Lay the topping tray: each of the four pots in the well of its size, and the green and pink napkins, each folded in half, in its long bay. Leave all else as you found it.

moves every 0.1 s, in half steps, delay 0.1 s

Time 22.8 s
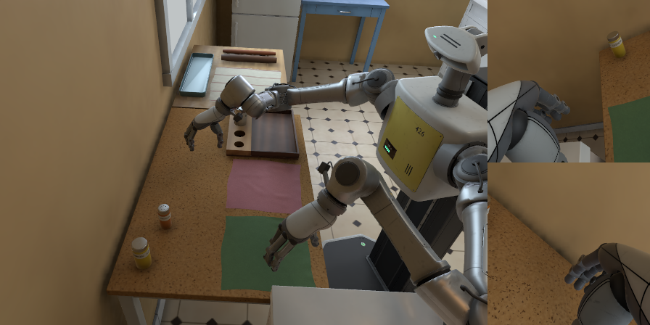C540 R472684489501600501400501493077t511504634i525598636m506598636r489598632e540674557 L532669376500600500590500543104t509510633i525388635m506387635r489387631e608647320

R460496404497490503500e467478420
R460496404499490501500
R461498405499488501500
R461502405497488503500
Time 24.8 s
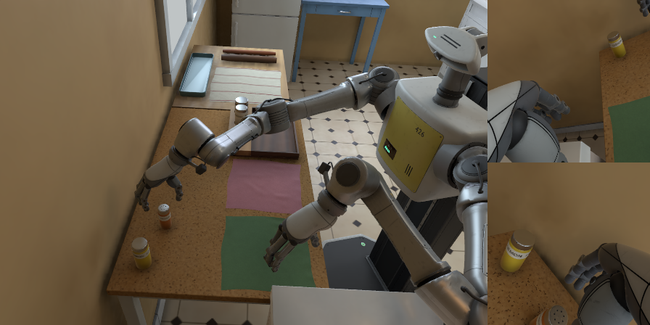C540 R446688428500600500405500469077t511504634i525598636m506598636r489598632e530657500 L532669376500600500590500543104t509510633i525388635m506387635r489387631e608647320

hold
R501516501i500499500m500498500r500499500
R500534503t501503500i500496500m500495500r500496500
R501548504t501506500i500492500m500492500r500492500
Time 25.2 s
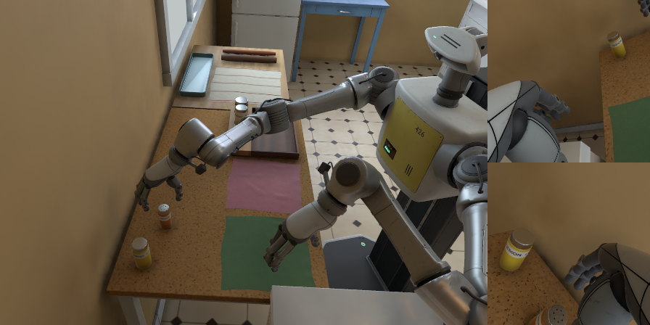C540 R446688428500600500405500469077t511504634i525598636m506598636r489598632e530658500 L532669376500600500590500543104t509510633i525388635m506387635r489387631e608647320

R501550504t502509500i500490500m500490500r500490500
R503544503t502510500i500490500m500489500r500489500
R504532501t502509500i500490500m500489500r500489500
R504518501t502509500i500489500m500489500r500489500
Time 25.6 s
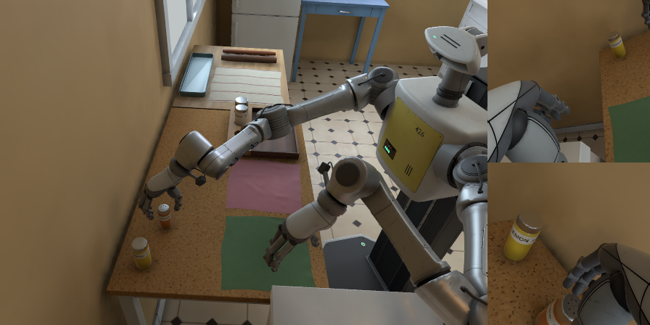C540 R445700429500600500405500469057t512513634i525587636m506586636r489587632e532663500 L532669376500600500590500543104t509510633i525388635m506387635r489387631e608647320

Rt502510500i500489500m500489500r500489500
Rt502510500m500494500r500494500
Rt502510500i500494500m500494500r500494499
R501498504t500503499i500497499m500497499r500494500
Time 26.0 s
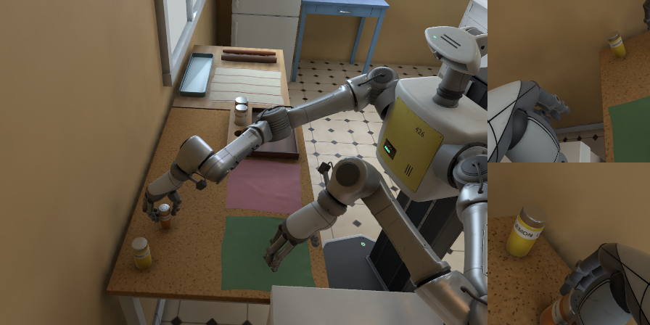C540 R446702428500600500405500469033t514524634i525574636m506574636r489574632e532665500 L532669376500600500590500543104t509510633i525388635m506387635r489387631e608647320

Rt501513496i499491497m500493497r500495500
Rt502524492i498487495m500490495
Rt501522494i499490497m500491497
Rt501519495m500490497r500498500
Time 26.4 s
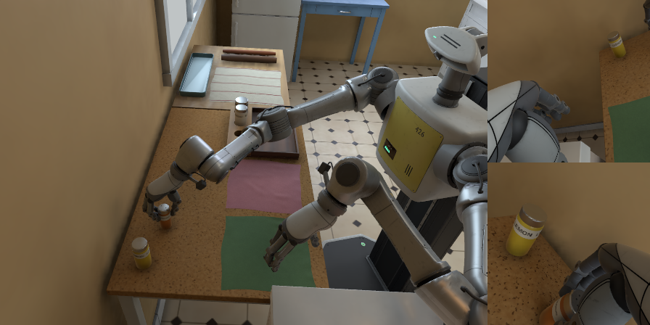C540 R446702429500600500405500469028t515527634i525570635m506573635r489568632e532665500 L532669376500600500590500543104t509510633i525388635m506387635r489387631e608647320

Rt501519495i499490498
Rt501519495
Rt501518495i498491498
Rt501517496
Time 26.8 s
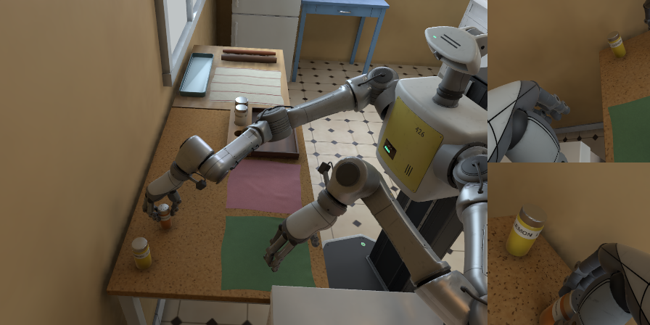C540 R446702429500600500405500469028t515527634i525570635m507573636r489566632e532665500 L532669376500600500590500543104t509510633i525388635m506387635r489387631e608647320

Rt500516496i499492498
Rt500516496m500491497
Rt500516496i499493498
Rt500515496
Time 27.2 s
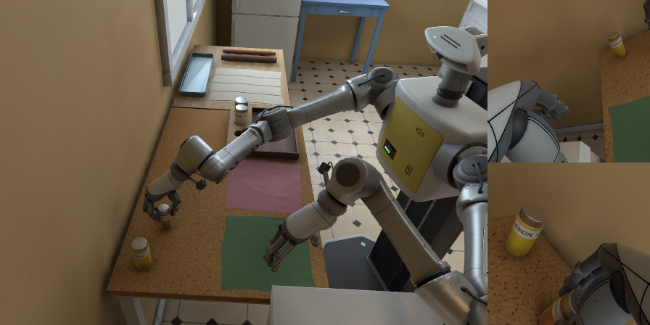C540 R446702429500600500405500469028t515527634i525570635m507573636r489566632e532665500 L532669376500600500590500543104t509510633i525388635m506387635r489387631e608647320

Rt500514497
R503494503t500514497
R506474506t500514497i499494498e494482503
R510452515t500515496m500492497
R527452547500504500500t500516496i499494498
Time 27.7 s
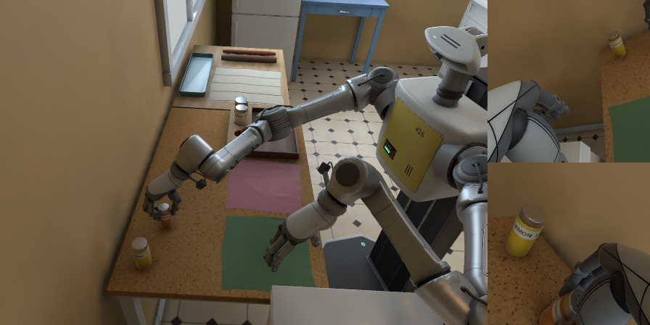C540 R446700429500600500405500469029t515526634i525569635m507572636r489566632e531664501 L532669375500600500590500543104t509510633i525388635m506387635r489387631e608647320

R546468579500510500500t500518495i499492498m499491497
R554478596499510499500t501521494i499490497m499490496
R556484597500510497500t501522494
R557488599500510497500t501523494i499488497m500488496r500499500
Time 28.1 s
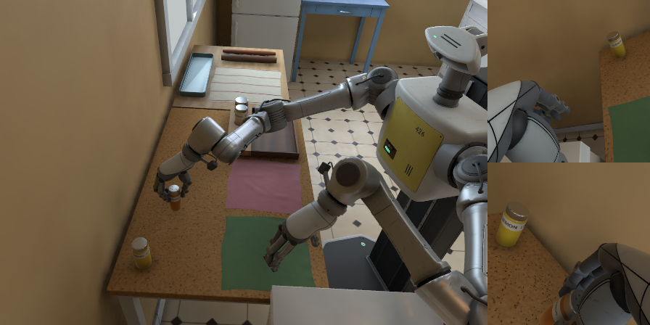C540 R454693442499600500403499474028t515527634i525569635m506573636r489566632e531668518 L532669376500600501590500543104t509510633i525388635m506387635r489387631e608647320

R559490597500510497500t501523494i498489497r500498500
R557492599501510496500t501522494e519518589
R557494599503510497500t500521494i498490497
R557496599503510497500t500520495i499491497m500489496
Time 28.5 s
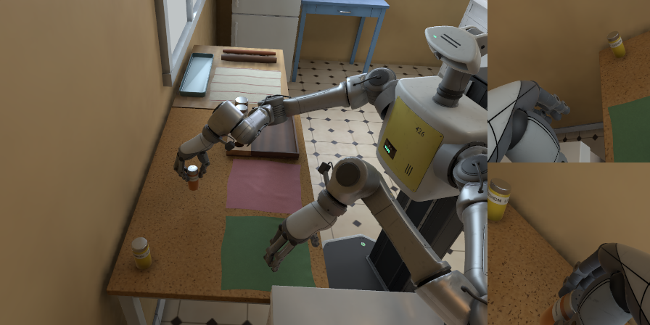C540 R466690463499600499402499482028t515527634i525569635m506573636r489564632e535675539 L532669376500600501590500543104t509510633i525388635m506387635r489387631e608647320

R557498599500510497500t500519495
R557500599500510497500t500518495
R557500599503510497500t500518495i499492498
R557500599503510497500t500518495
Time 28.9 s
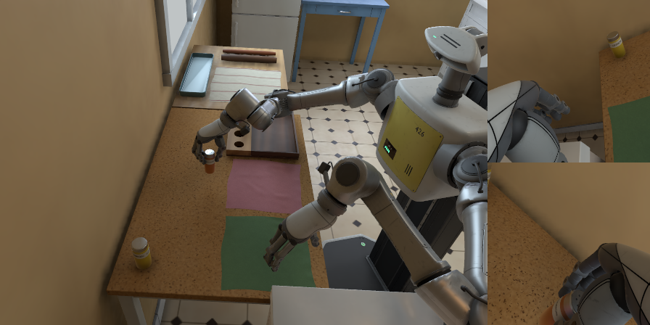C540 R478690484499600499401498489028t515527634i525569635m506573636r489564632e543679557 L532669376500600500590500543104t509510633i525388635m506387635r489387631e608647320

R557498599500510497500t500518495
R557498599500510497500t500517496
R557500599501510499500t499517496i498493498e560490582
R554500596501510499500t499517496e564490577
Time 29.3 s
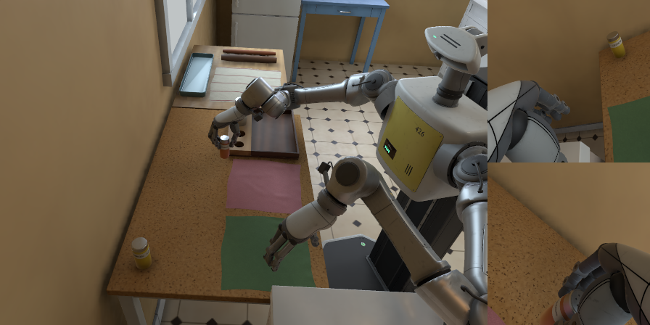C540 R488690502499600499400499495028t515527634i526569635m506573636r489564632e554681575 L532669376500600500590500543104t509510633i525388635m506387635r489387631e608647320

R551498590500510497500t499517496e564490569
R541498569500508497500t499517496m500490497
R529498548501506499500t499518496
R514500525t499518496
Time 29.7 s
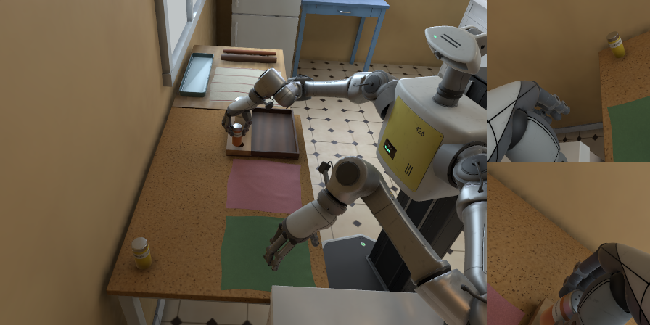C540 R500690522499600499400499502028t515526634i525569635m506572636r489564632e568679590 L532669376500600500590500543104t509510633i525388635m506387635r489387631e608647320

R506500508t499517496m500490496
R501498501501500499500t499517496
R503496500t499516496i499494498
R503498500t499516496
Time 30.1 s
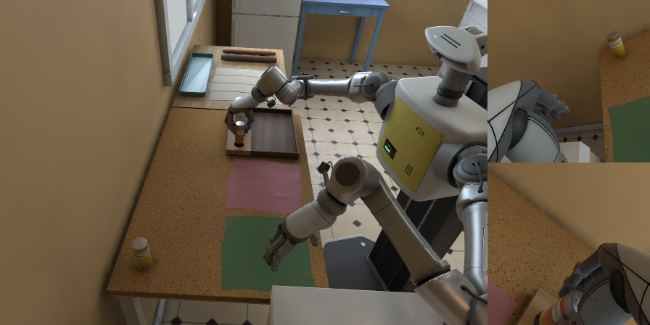C540 R502690526500600500400500504028t515526634i525569635m506572636r489564632e571679593 L532669376500600500590500543104t509510633i525388635m506387635r489387631e608647320

R504506499504500501500t499515496
R503514497506500503500t499516496
R503516497t499517496
R501516499t499518495i499493498
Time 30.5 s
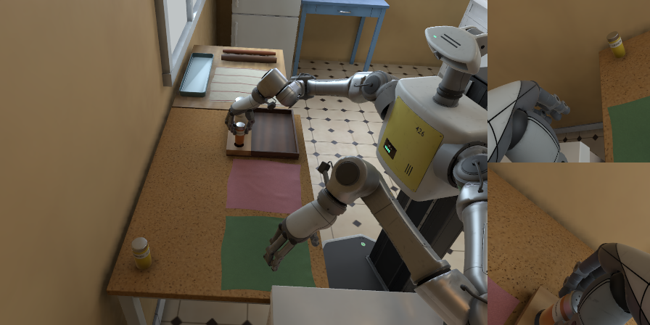C540 R502692525499600502400499504028t515526634i525569635m506572636r489564632e571679592 L532669376500600500590500543104t509510633i525388635m506387635r489387631e608647320

R503518500t499518495
R503522500t499518495
R503524500t498518495
R503522500t498518495
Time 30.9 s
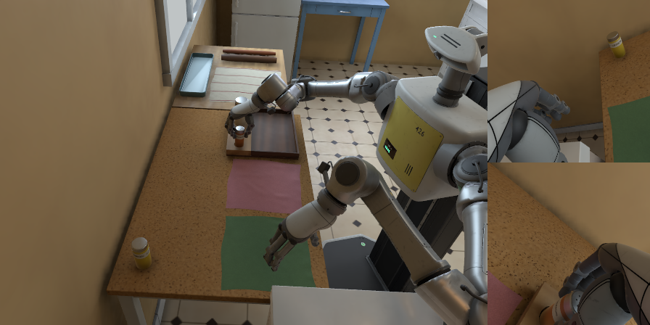C540 R502697525499600502400499504028t515526634i525569635m506572636r489564632e573681592 L532669376500600500590500543104t509510633i525388635m506387635r489387631e608647320

R501512499t498519495
Rt498519495m500489496
R503498500t498519495
Rt498519495
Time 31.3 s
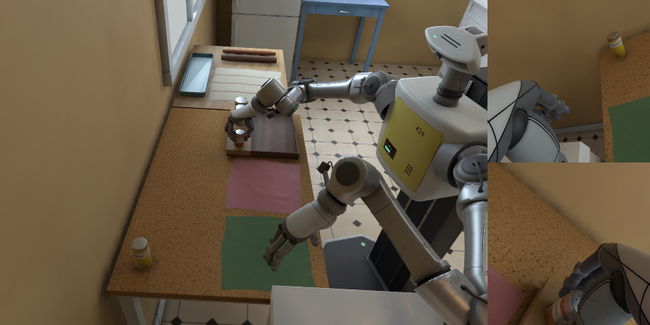C540 R502700525499600502400499504028t515526634i525569635m506572636r489564632e574683592 L532669376500600500590500543104t509510633i525388635m506387635r489387631e608647320

Rt498519495
Rt498519495
R501498499t498519495
Rt498518495
Rt498518495
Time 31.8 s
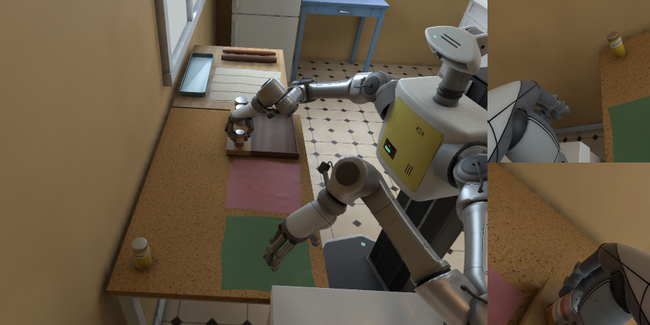C540 R502700525499600502400499504028t515526634i525569635m506572636r489564632e574683592 L532669376500600500590500543104t509510633i525388635m506387635r489387631e608647320

Rt498519495
Rt498519495
Rt498519495
Rt499510498i500496499m500494498 L496498490t500497501i500503501m500503500r500504500
Rt500499500i500499500m500499500 L483498475t501493501i500507501m500507500r500507500
Ri500501500m500501500r500501500 L469498455t502490500i500510500m500510500r500505500
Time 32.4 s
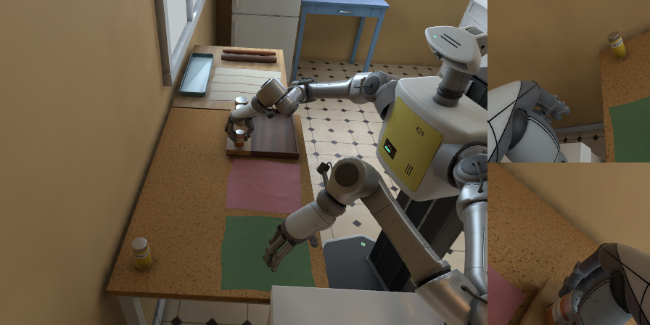C540 R502700525499600502400499504028t515526634i525569635m506572636r489564632e574683592 L531669375500600500590500543104t509509633i525388635m506388635r489388631e608647320

L454498438t500496501i500501500m500501500r500505500
R503486500t500500499i500502500m500501500r500502500 L446498427499502501500t500487501i500505501m500504500r500505500
R503464500t500499500m500501500r500502500 L443498421t500500499i500501500r500503500
R506436506500502500500t499496500i500505500m500505500r500506500 L442498420i500502499r500502500
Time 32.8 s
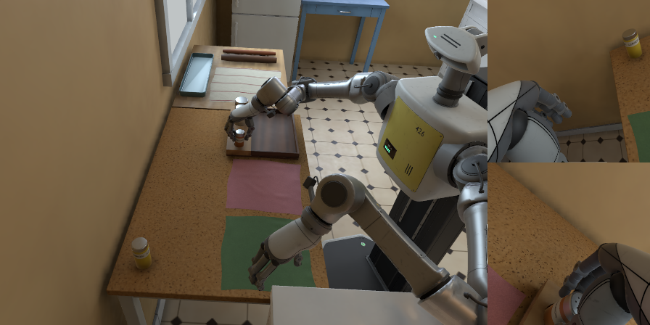C540 R502699525499600502400499504032t514524634i525570635m506574636r489565632e573683592 L522669363501600500591499542089t510500635i525395636m506394635r489396631e610647319

R513412515500504500500t499493500i500510500m500509499r500510500e477448511 L442496420500502503500t499504499i500500499e494494503
R521404530500506500500t499491500i500513500m500510499r500513500e493408538 L440496421t500493500i500502500m500503500
R531406545499508499500t499494500r500515500e517378559 L443496421t500499500i500501500m500501500
R540420562499510499500t500498500e544396561 L443500421
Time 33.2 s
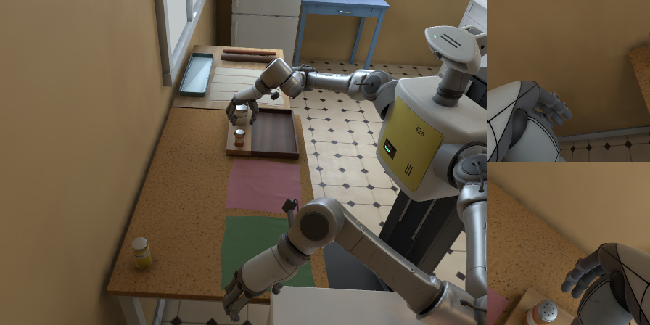C540 R505680529498600502400498507051t513516634i525583635m506584635r489578632e571671596 L507669344501600501591499541081t511496634i525399636m506399635r489397631e609645319

R549442576497510497500e570432558 L442502423t499504500m500499500
R554464585497510497500e585464550 L442508423497502503500m500499500
R556482586499508499500e595480546 L443516424t500501500
R549492576499506499500e588490536 L444524428
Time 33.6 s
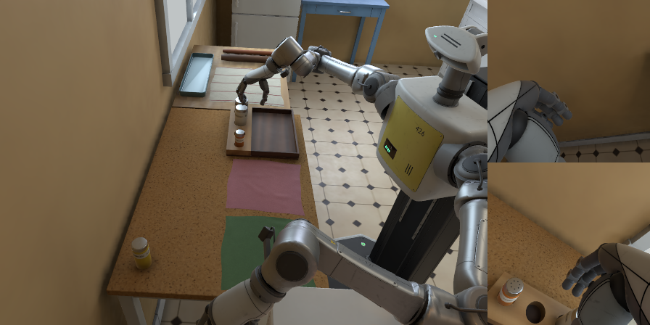C540 R515669545499600500401499514054t513516634i525585635m506586635r489586632e585655609 L494671327501600501592499540085t510500634i525399636m506399635r489397631e603645322

R537500556500506497500e561504521 L450534434
R523500534e531508508 L457532444499502504500
R511500514e513502504 L470528459
L484518476
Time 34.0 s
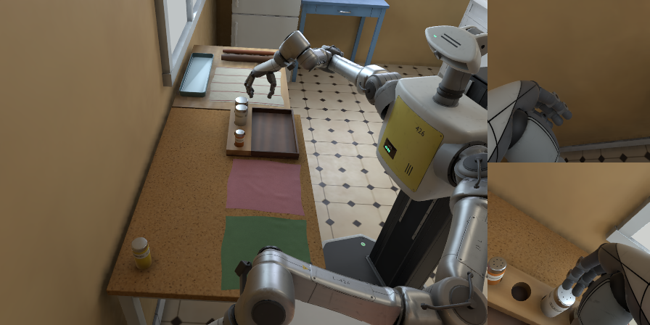C540 R522669556500600500401500517054t513516634i525585635m506586635r489586632e599656614 L484678314501600501592499539085t510500634i525399636m506399635r489397631e594647327

hold
hold
hold
hold
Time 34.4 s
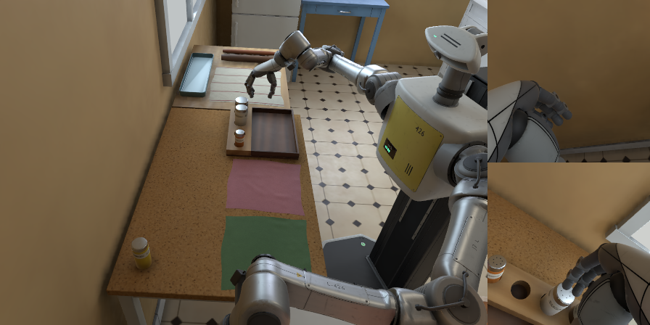C540 R522669556500600500402500517054t513516634i525585635m506586635r489586632e600656614 L482679312500600500592500539085t510500634i525399636m506399635r489397631e593647328

B499500496
B497501485
B494503470
B491505455
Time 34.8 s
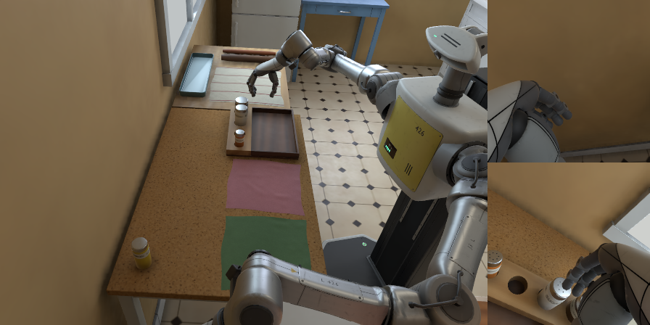C540 R526669560500600500402500520054t513516634i525585635m506586635r489586632e603656615 L478679317500600500593500536085t510500634i525399636m506399635r489397631e591648330

B488506444
B486507435
B485508430
B485508429
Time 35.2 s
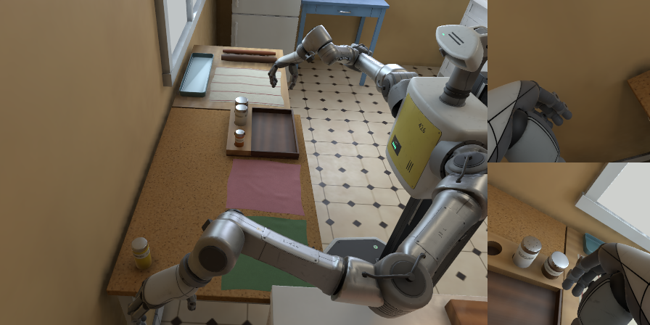C540 R549669580500600500407500537054t513516634i525585635m506586635r489586632e632656620 L461679349500600500598500519085t510500634i525399636m506399635r489397631e575647340

B486507433
B488506441
B490505452
B493504466
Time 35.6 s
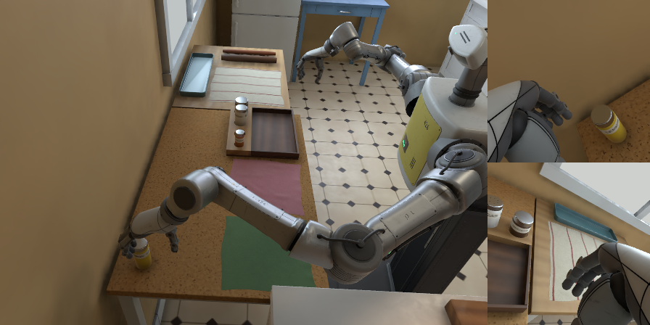C540 R578669596500600500416500554054t513516634i525585635m506586635r489586632e669656620 L448679387500600500600500500085t510500634i525399636m506399635r489397631e557647357

B496502482
hold
hold
hold
